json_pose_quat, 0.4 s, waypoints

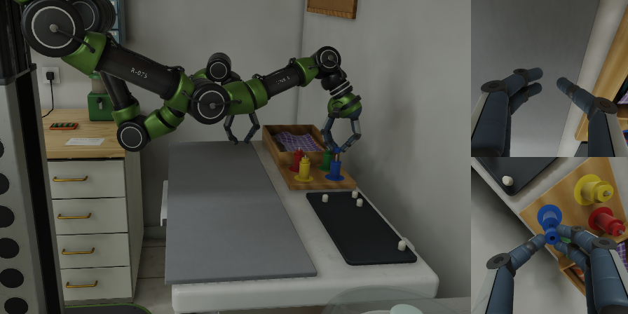R 781 -68 114, -2 3 -100, -86 50 3, 10, tips 0 -13 145, 12 17 147, -12 12 146. L 530 122 80, 0 0 -100, 100 1 0, 19, tips 0 18 145, 12 -17 146, -12 -17 146. Base. Camera 342 -1245 513, 12 93 -34, 99 -12 2
{"right": {"position": [0.781, -0.068, 0.114], "rotation": [0.002, 0.499, -0.866, -0.018], "gripper": 0.010, "thumb": [0.000, -0.013, 0.145], "index": [0.012, 0.017, 0.147], "middle": [-0.012, 0.012, 0.146]}, "left": {"position": [0.530, 0.122, 0.080], "rotation": [0.000, 0.703, 0.711, 0.001], "gripper": 0.019, "thumb": [0.000, 0.018, 0.145], "index": [0.012, -0.017, 0.146], "middle": [-0.012, -0.017, 0.146]}, "base": [0.000, 0.000, 0.000]}

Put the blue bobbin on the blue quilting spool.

{"right": {"position": [0.781, -0.068, 0.111], "gripper": 0.000, "thumb": [0.000, -0.005, 0.141], "index": [0.012, 0.009, 0.144], "middle": [-0.012, 0.006, 0.144]}}
